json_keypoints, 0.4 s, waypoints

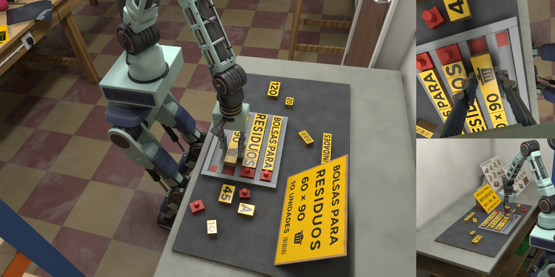R 387 -206 64, 0 -1 -100, -100 0 0, 37. Base. Camera 558 -835 869, -24 61 -75, 96 28 -8
{"arm": {"points": [386.8, -204.9, 184.2, 415.4, -205.5, 64.2, 358.7, -205.7, 64.1]}, "base": [0.0, 0.0, 0.000]}

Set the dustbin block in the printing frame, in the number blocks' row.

{"arm": {"points": [387.0, -204.6, 176.5, 420.9, -204.3, 56.7, 354.0, -204.7, 56.4]}, "base": [-0.1, -0.1, 0.000]}
